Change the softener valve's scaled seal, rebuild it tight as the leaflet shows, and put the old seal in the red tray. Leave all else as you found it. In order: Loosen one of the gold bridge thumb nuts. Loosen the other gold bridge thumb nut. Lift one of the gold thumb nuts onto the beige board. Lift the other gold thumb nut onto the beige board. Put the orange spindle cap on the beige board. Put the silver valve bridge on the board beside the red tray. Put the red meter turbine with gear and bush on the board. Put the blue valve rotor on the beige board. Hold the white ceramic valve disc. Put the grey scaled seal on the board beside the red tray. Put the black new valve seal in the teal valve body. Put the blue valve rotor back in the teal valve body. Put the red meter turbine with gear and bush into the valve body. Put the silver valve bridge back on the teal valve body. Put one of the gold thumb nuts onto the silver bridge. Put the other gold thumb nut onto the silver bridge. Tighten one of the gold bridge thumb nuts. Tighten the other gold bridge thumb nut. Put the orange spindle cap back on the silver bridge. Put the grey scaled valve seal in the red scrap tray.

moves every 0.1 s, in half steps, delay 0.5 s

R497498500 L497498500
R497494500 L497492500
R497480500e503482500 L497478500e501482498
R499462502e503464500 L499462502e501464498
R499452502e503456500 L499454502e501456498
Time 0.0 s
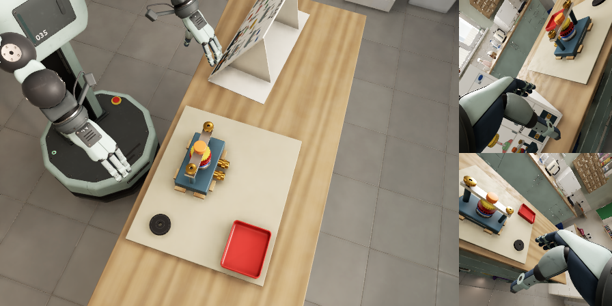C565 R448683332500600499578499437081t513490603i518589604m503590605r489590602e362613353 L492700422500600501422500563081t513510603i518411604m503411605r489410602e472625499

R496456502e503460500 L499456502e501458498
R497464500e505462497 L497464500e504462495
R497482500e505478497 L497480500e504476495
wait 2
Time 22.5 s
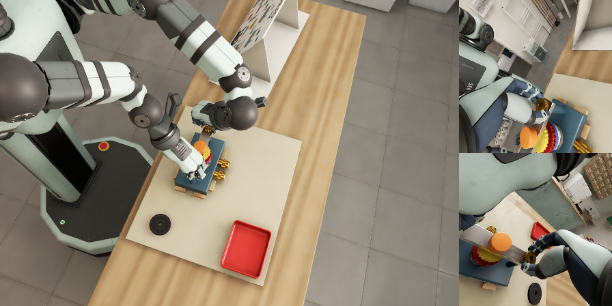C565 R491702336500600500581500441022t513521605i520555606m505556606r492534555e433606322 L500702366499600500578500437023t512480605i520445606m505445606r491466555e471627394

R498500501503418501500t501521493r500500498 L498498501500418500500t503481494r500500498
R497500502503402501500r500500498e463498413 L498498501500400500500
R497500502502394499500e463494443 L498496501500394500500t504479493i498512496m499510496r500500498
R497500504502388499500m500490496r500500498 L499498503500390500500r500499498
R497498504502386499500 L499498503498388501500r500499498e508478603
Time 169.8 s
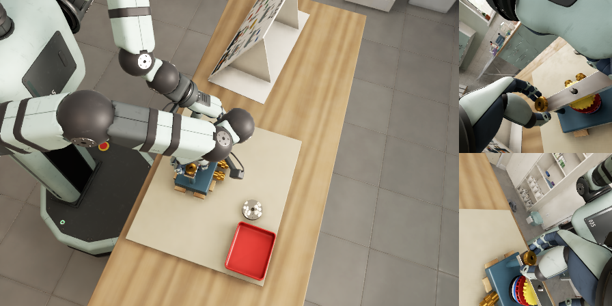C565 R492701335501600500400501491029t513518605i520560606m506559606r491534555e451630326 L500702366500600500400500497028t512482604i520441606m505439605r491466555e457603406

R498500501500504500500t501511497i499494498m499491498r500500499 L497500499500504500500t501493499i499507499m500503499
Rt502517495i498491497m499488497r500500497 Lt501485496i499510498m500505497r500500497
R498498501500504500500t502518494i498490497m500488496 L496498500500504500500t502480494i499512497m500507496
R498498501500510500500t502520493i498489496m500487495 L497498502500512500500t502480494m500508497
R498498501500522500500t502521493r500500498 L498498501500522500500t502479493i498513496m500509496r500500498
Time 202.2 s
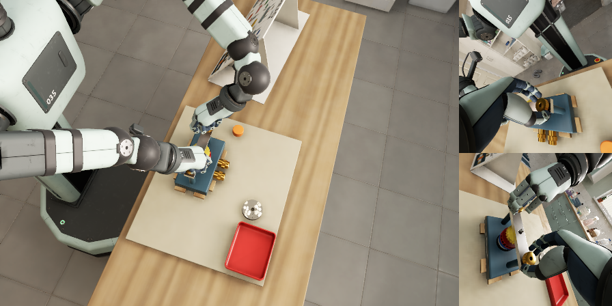C565 R492702336500600500593500536025t512519604i520557606m505558605r492534555e424607297 L500702366500600500595500531026t513480605i520442605m505440605r491466555e478623415

R497498502500504500500t502519495i498492498m500492497 L498498501500504500500t501485496i499507498m500503498r500500497
R498498501500514500500i499491498m500491497 L498498501500514500500t501488497
R498498501499524498500i499490497r500500498 L497498502499526498500t501487497m500504499
R498498501499540498500i499491497r500500498e512490534 L497498502499540498500r500500498
R498498501498550501500m499491496r500500498 L497498502500548500500t500488497r500500498
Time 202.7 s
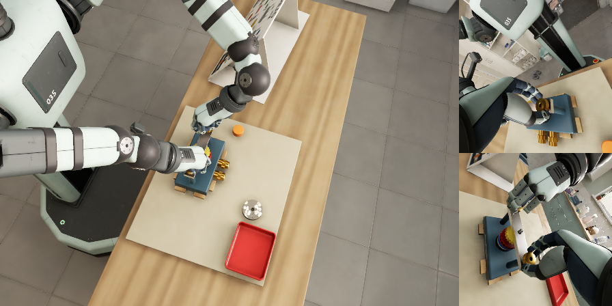C565 R492702336500600500594500534021t512520604i520553605m505555605r492534554e424606297 L500702366500600500596500528024t513480605i520444605m505444606r491466555e478624415

R498498501498536501500 L497498502500534500500t499486496i499507498m500504498r500500498
R497498499t507517495m499490496r500501498 L497498502500514500500t498485496i499508498m500505498r500500498
Lt497483495i499509498m500506498r500499498
Rt510518495i498493498r500501498 Lr500499498
Rt507513497i498495498m499492497 Lt497488496i499507498m500504498r500500499
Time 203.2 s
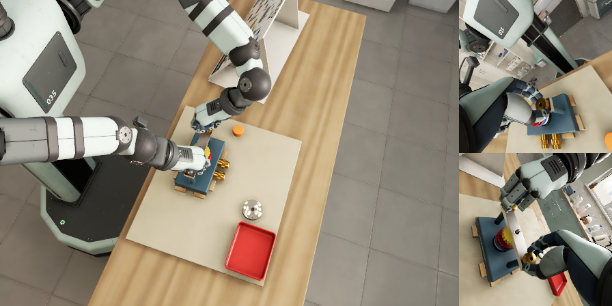C565 R492702336500600500599500511019t509522604i521552605m506555606r492534551e426604305 L500702366500600500600500506020t515478604i520445605m505445605r491466552e478626409

R497498499500500500500t502505499i499498499m500497499r500500501 Lt499496499i500502499m500501499r500501500
R497498499500498500500t499500500i500500499m500501500 L497498499500498500500t500501500i500499500m500499500r500501501
R497498499500500500500t499499500i501500500
Ri500501500m500501500 L498498501500502500500i500499500m500499500
R498500501500502500500t500499500 Lt500501500i500499500m500499500
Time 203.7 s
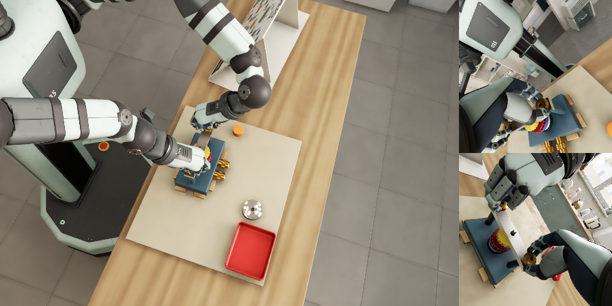C565 R492702336500600500600500501019t509522604i521552605m506555605r492535548e426603307 L500702366500600500600500495020t516477604i520445605m504445605r491465549e478627407

R498498501t500497500i499503500m500503500 L497498502t500503500i500497500m500497500
R498484501t502494500i500509500m500506500r500499502 L496484500t499507500i500494500m500493500r500500502
R500472500t503492500i499513500m500509500r500499504 L498470501499496498500t498508500i500492500m501491501r500500504
R510468497500494500500t504490500i499512500m500510499r500499504 L502462503499474498500t497506500r500500504
R525474491500488500500t503490500i499511500m500510499r500500504 L506462506500448500500i500496500r500500504
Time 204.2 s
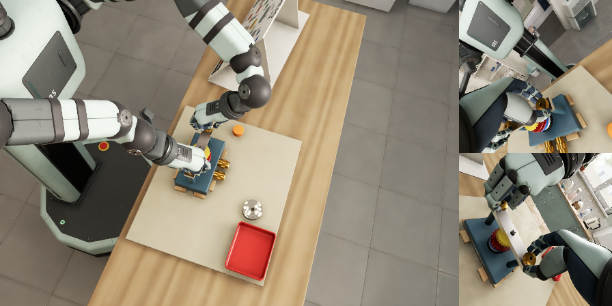C565 R492702336500600500600500501023t507520604i521554605m506557606r492535549e426603307 L500702366500600500600500495023t516479605i520443605m504444605r491466549e478627408

R550496479500486500500t502489500i500510500m500510500 L514474513501420502500
R571518471500484500500i500508500m500508500 L523488517501400502500m500499500
R584532466500482500500t501496500 L532502521500390500500e494476591
R585538463502484499500 L538512522500388500500e489480587
R582546463502486499500 L540522526500388500500
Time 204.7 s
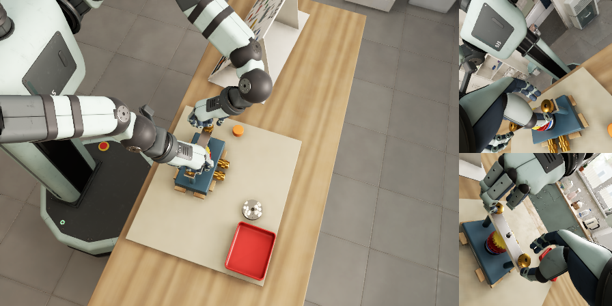C565 R493697335500600500600500504045t511510604i520568605m506568605r492534553e423602305 L500696366500600499600500508040t514487605i520435605m505435606r491466553e478623414

R579550465501486497500 L540532526500388500500
R569554468499484498500 L540546526500388500500
R559554471500484500500 L538556522499390498500
R544552480502488499500 L532568521500390500500
R527548487501490497500 L527572515500394500500
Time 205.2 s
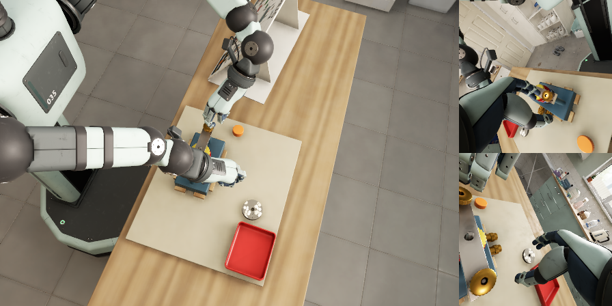C565 R514704326500600500598500518063t513501604i520577605m506577605r492534555e436616301 L509696371500600500551500586042t513488605i520433605m505433606r491466555e475616436

R510536494 L517568509501410497500
R501522497 L509558504501432497500
R497510499 L502542499499464498500
L497528499500488500500
L498514501
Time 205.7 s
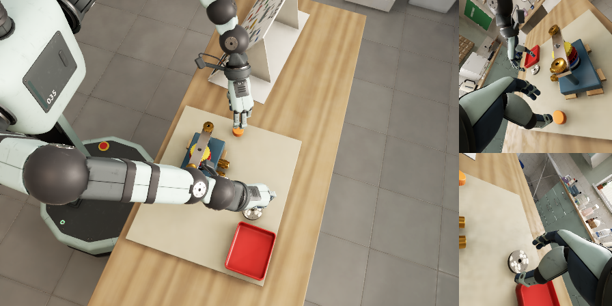C565 R530718319500600500595500531063t513501604i520577605m506577605r492534555e447634301 L519711377499600500453500588042t513488605i520433605m505433606r491466555e475617441

L498504501
hold
hold
hold
R497512499 L500514500e511518499
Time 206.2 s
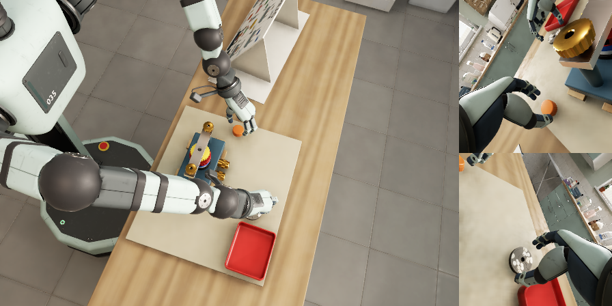C565 R531723319500600500594500533063t513501604i520577605m506577605r492534555e448636301 L521723378500600500421500562042t513488605i520433605m505433606r491466555e479621434

R497526502 L501530502e516528496
R497532502 L501532502e515528494
R498524501 L500524500e512522493
R497512499500498500500 L497514499e509514495
Le504510495
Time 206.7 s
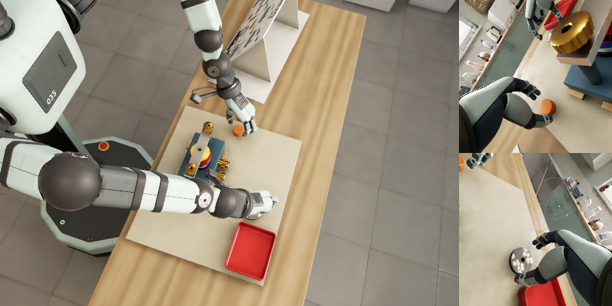C565 R531723319501600500594499533063t513501604i520577605m506577605r492534555e448637301 L521724378500600500421500562042t513488605i520433605m505433606r491466555e480622434

Lt500499500
Rm499499500
hold
L497506502500498500500m501499500
hold
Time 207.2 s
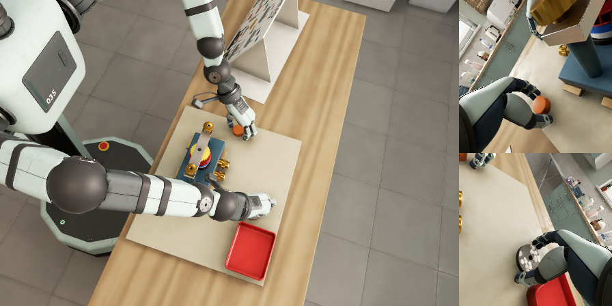C565 R531729319500600500594500534064t513501604i520577605m506578605r492534555e449640301 L522729378500600499421501562042t512488604i520433605m505434605r491466555e482626433

Rm500499501
Rt500502500i500498500m500498501 Lt500498500i500502500m500501500
Rt500506500i500495500m500495500 L496502500t500495500i500505500m500505500
Rm500495500 L497498502
R497500499t500505500i500495500 L498496501i500505500m500505500
Rt500505500i500495500m500495500 Lt500495500i500505500m500505500
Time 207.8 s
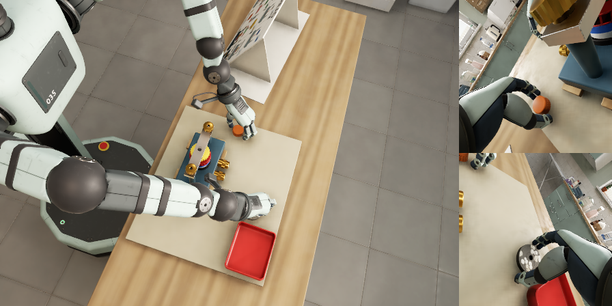C565 R531729319501600500594499534063t513501604i520577605m505577605r492534555e449641301 L522729378500600500421500561042t513488604i520433605m506433605r491466555e481626433

Rt500505500i500495500m500495500 Lt500496500i500505500m500505500
Rt499500500i499500500m500495500 Lt500496500i500505500m500505500
Rt500499500m500495500 Lt500501500i500501500m500505500
Rm500495500 Lt500499500i500502500m499500500
Rm500495500 Lt501492499i500504499m500502499
Ri501500500m500495500 Lt501484497i499507498m500504498r500500497
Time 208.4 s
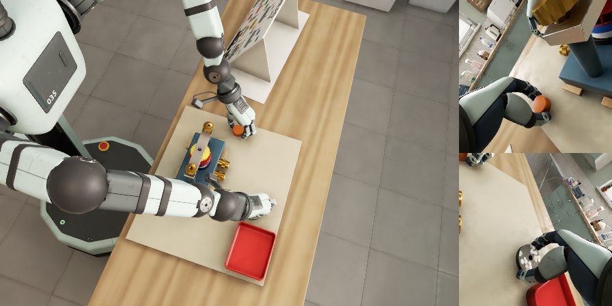C565 R531729319501600500594499534052t513508604i520571605m506574605r492534555e449640301 L522729378500600500421500561030t513483605i520441606m506440605r491466555e481626433

Rt500503500i501499500m500499500 Lt502481495i499510497m500507497
Rt500510500i500496500m500496500r500500499
Rt501517499i499492500m500493499r500500497 Lt502482495i499511497m499508497r500500498
Rt501518498i499492499m499491498 Li498511497r500500498
Ri499490499m499489498 Lm500508498r500500498
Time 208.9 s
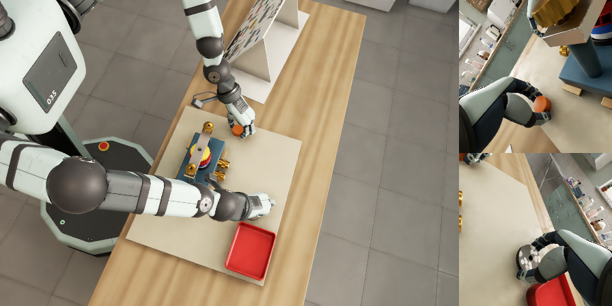C565 R531729319500600500594500534052t513507604i519571605m506571605r492534555e449640301 L522729378500600500421500561027t512482605i520442606m505443605r491466555e481626433

Rt501517497r500500498
R497498499r500500498 Lm500507498r500499498
Rr500500498
hold
Rr500500498 Lr500499498
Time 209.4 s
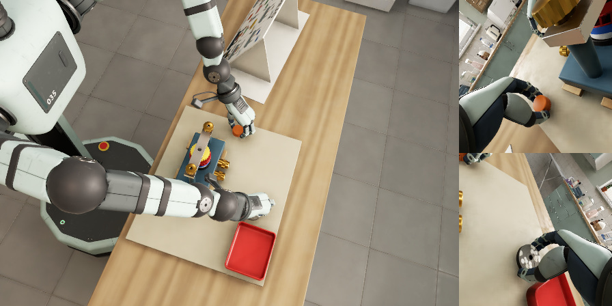C565 R531729319500600500594500534047t513510605i520570605m505570605r492534552e449640301 L522729378500600500421500561024t512480604i520443605m505444605r491466551e481626433

R497498499
L497496499
R498496501t500517497r500501499 L497484499
R498490501 L497468499
R498478501 L498446501
R498466501t500517498m501491498r500501499 L495426498502502499500
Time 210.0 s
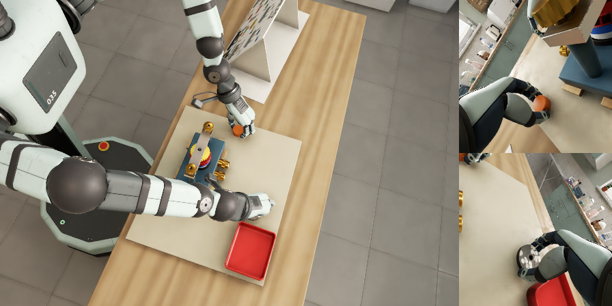C565 R531729319500600500594500534047t513510604i520569605m505569605r492534549e449640301 L522729378500600500421500561024t512480604i520443605m505444605r491464547e481626433

R498452501 L479414482500504500500
R497446495500498500500 L464412465500508500500
R495454459500486500500 L453416453500508500500
R492468422500472500500 L448426444500508500500
R493484405502470499500 L442438438503508501500e468466472
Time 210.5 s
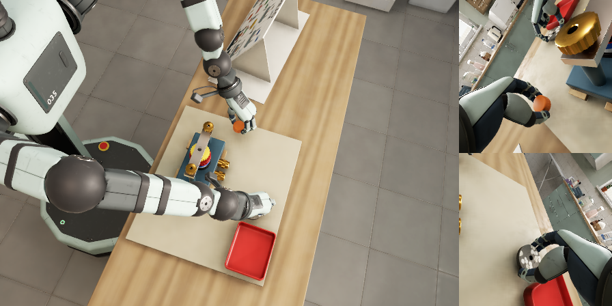C565 R531725319500600500594500534047t512510604i520569605m505569605r492535548e448638301 L521718378500600500421500562024t512480604i520442605m505444605r491464547e477618435

R495492409503474501500 L438448434503508501500e471472466
R495496427501480502500 L437466437500508500500e475478459
R495498446500484500500 L443484443498508501500
R495498464499488498500 L455504457498508501500
R496498477 L468520472500508500500
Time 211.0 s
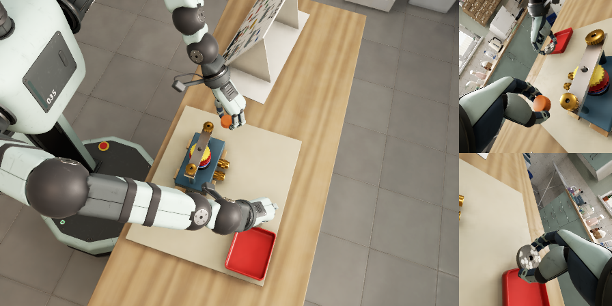C565 R530715306500600500588500548047t512510604i520569605m506569605r492536547e444636294 L509698366500600500426500567024t512480604i520443605m505444605r491464547e466605432

R499498489 L483526487
R497498499500500500500 L494520497
L497512502
Rt502518498m499491499
hold
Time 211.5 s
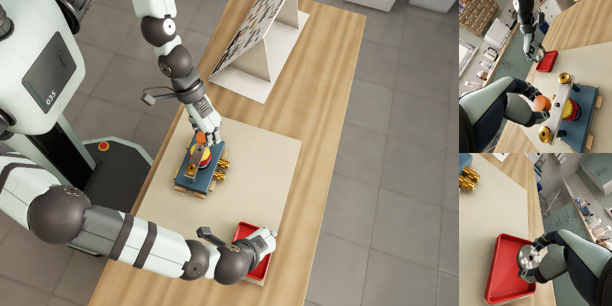C565 R530715291500600500580500559047t512510604i520569605m506569605r492536547e444643289 L496695352500600500431500572024t512480604i520443605m505444605r491464547e462602422

hold
hold
hold
hold
hold
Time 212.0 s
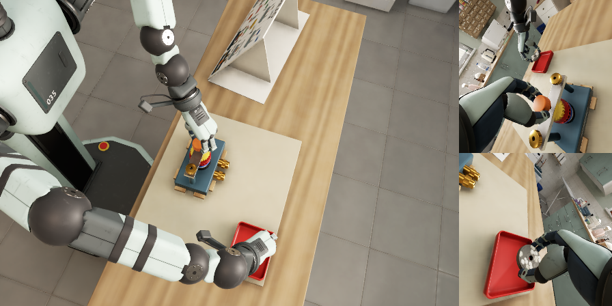C565 R529714291500600500580500559047t512510604i520569605m505569605r492536547e443644289 L496698351500600500431500573024t512480604i520443605m505444605r491464547e463603420

hold
R498498505 L499498503
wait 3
L498502505t503475492i498515495m500511495
L498504505t503473491i498517495m500513495
L500508504t504472490
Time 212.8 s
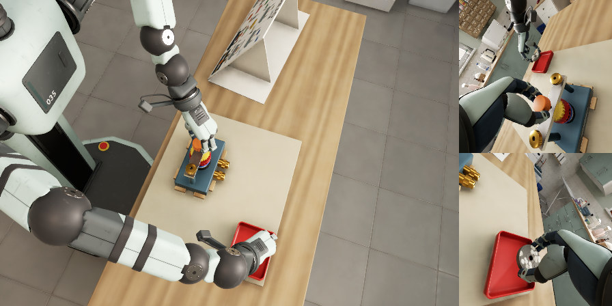C565 R530715291500600500580500559047t512510604i520569605m505569605r492536547e444644289 L496698351500600500431500572024t512480604i520443605m505444605r491464547e463603420

L499510503
L498510501
L498506501i497517494
L498502501
hold
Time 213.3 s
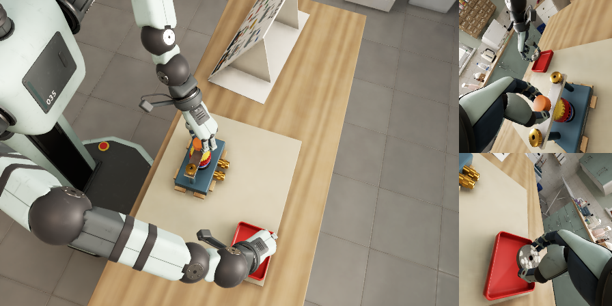C565 R530715291500600500580500559047t512510604i520569605m505569605r492536547e444644289 L496699352500600500431500572024t512480604i521443606m505445605r491464547e463604420

hold
L497506504t505464484i496521492m499516492
L499510503t506463483i496522492m499517492
L499512503m499518491
L497510504
L497510504
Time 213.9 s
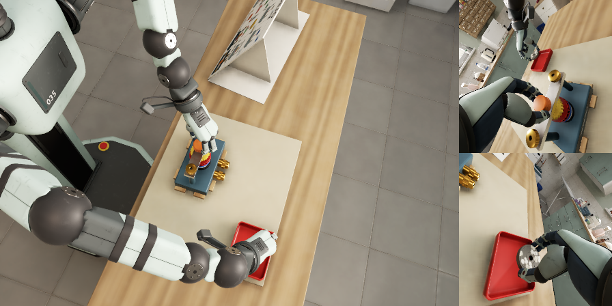C565 R530715291500600500580500559047t512510604i520569605m505569605r492536547e444644289 L496701352500600500431500572023t512480604i521443606m506445605r491464547e464605419

L497512504
Rt500518497 L497514504
L497518504
L497516504501500502500t503463483m499517492
hold
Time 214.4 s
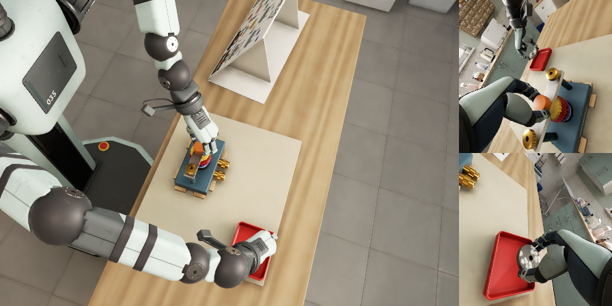C565 R530715291500600500580500559047t512510604i520569605m505569605r492536547e444644289 L496703352500600500431500573023t514480604i518443606m505445605r491464547e465606419

hold
L496502505
L496490505
L497490504
hold
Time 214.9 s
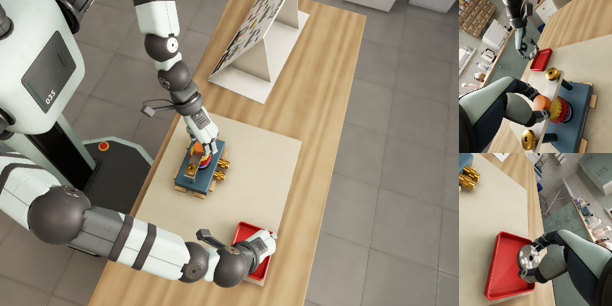C565 R529714292500600500580500559046t512510604i520569605m505569605r492536547e444644289 L496704351501600499431501572023t514480604i518443606m505445604r491464547e466606418

hold
hold
L498492504
hold
R496500505 Lt503471489i500517495m499514494
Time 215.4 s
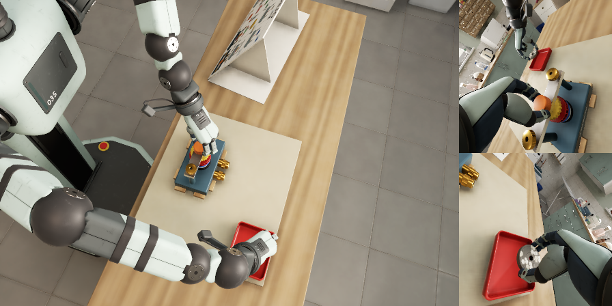C565 R530715291500600500581500559046t512510604i520569605m505569605r492536547e444644289 L496703351500600500431500573023t513480604i518443606m505445605r491464547e465606419

R496512505 Lt501489498i500506499m500505499
R495530503 L497492504500498500500t500501500i499500500m501500500
R497546502 Li499500500m501499500
R497552502 L497494504500500500500i499500499
R497542504 Lt500501499i499500499m500500499
R497526504 L499494503t500503499i499498499m500498499
R497512502 L498484501t500506500i500495500m500494499r500501502
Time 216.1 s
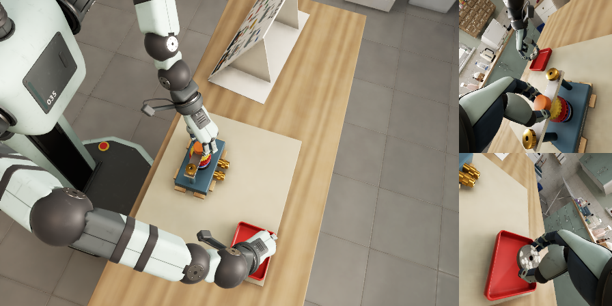C565 R530718291500600500580500559046t512510604i520569605m505569605r492536547e444645289 L496703352500600500431500572026t514481605i519441606m505444606r491464547e465605419

L497470504500502500500t499507500i501492499m500491499r500501504
L501456513i502494500m500492500r500501504
L504448528500504500500i502498500r500501505
L509452557500506500500r500501504
L514460582500508500500r500500503
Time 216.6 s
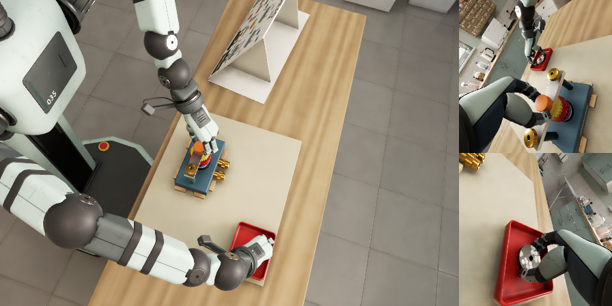C565 R530728291500600500580500559046t512510604i520569605m505569605r492536547e446653290 L496701352500600500431500572033t514484604i518437606m506440605r491464548e464605419

L515468595500506500500r500500502
L516474597500506500500
L514480591500506500500
Rt502517498m501491498 L514486582500504500500e487518579
L511492568502504499500e490518563
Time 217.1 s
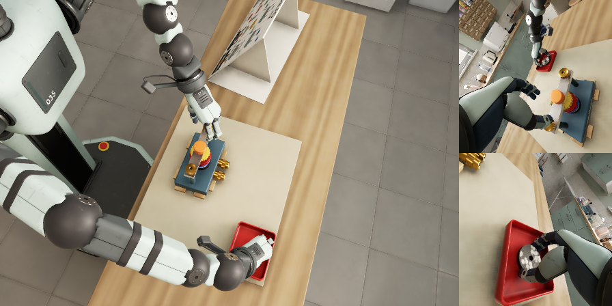C565 R530728291500600500580499559046t512510604i520569605m505569605r492536547e446653290 L498689363500600500434500575044t513489604i520432606m506432605r491466554e459600435

L507494553502504499500
L505496536
L502498524
hold
L499498503
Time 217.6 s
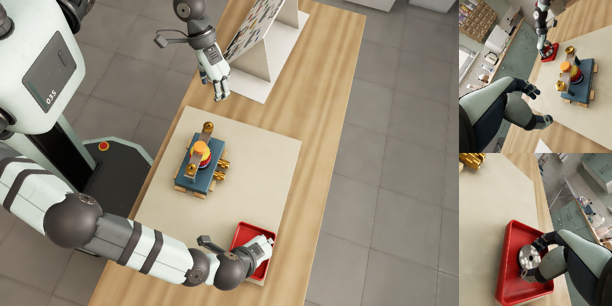C565 R530728291500600500580500559047t512510604i520569605m505569605r492536547e446653290 L502685385500600499438501578045t513489604i520432606m506432605r491466555e454602458

hold
hold
hold
hold
hold
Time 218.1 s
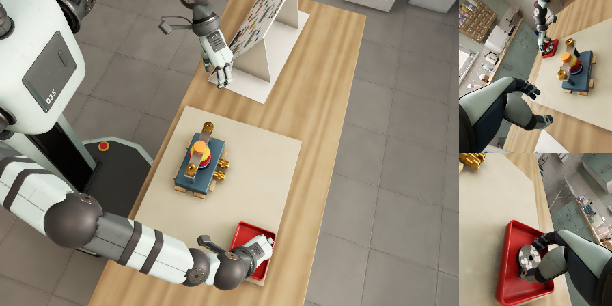C565 R530728291500600500580500559047t512509604i520569605m506569605r492536547e446653290 L503685391500600500438500579045t513489604i520432606m506432605r491466555e452604463

hold
L497500499
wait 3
R497498502500498500500t500509500i500496500m500496500
R497496502t500499500i500499500m500499500
Ri500501500m500501500
hold
R498498501500502500500t500501500i500501500m500501500
R498494501t501500500i500502500m500501500
R498482501t500496500i500505500m500505500
R496466500m500506500r500499504
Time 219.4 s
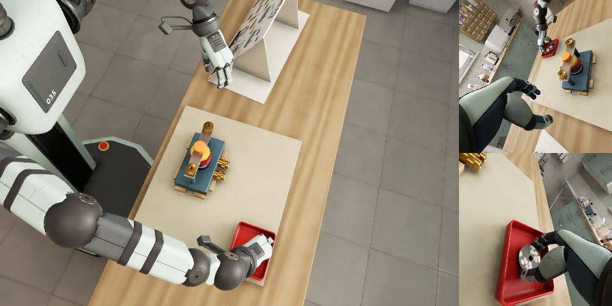C565 R530727292500600500580500560049t512507605i520569605m506569605r492536547e446653290 L503685391500600500438500579045t513489604i520432606m506432605r491466555e452604463

R496444500t500497500m500503500
R493424499500502500500t500499500r500499505
R469416490500516500500m500499500r500499504
R445418480500530500500t500501500r500499504e441396473
R432428477500532500500e431406472
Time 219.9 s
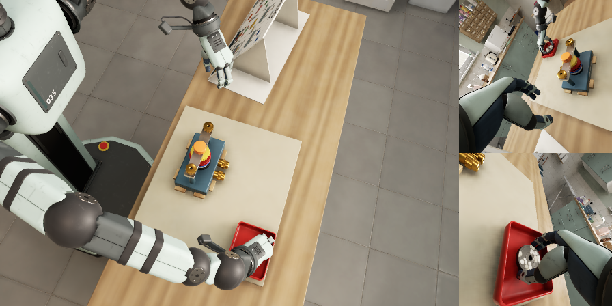C565 R530725292500600500580500559056t512505605i520573605m506573605r492536547e445650290 L503685391500600500438500579045t513489604i520432606m506432605r491466555e452604463

R432438477500528500500e433426478
R439454477500524500500
R451470482501520502500
R464484486499514503500
R474492491498508501500
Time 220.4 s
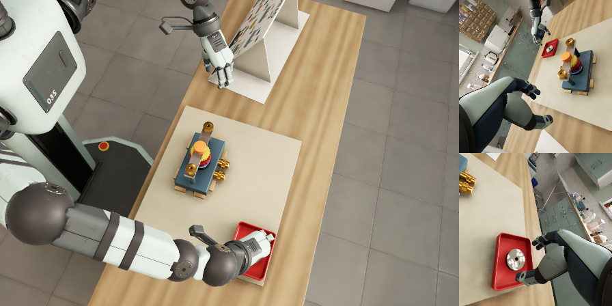C565 R522706289500600500588500547059t512504604i520575605m506575605r492534555e433627285 L503685391500600500438500579045t513489604i520432606m506432605r491466555e452604463

R486494496500504500500
R493496499
hold
R498500501
L498498501
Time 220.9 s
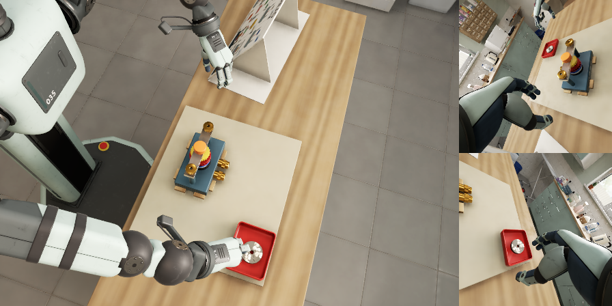C565 R509697283500600500596500530058t512504604i520575605m506575605r492534555e421617282 L503685391500600500438500579045t513489604i520432606m506432605r491466555e452604463

hold
hold
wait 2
R499498498
hold
hold
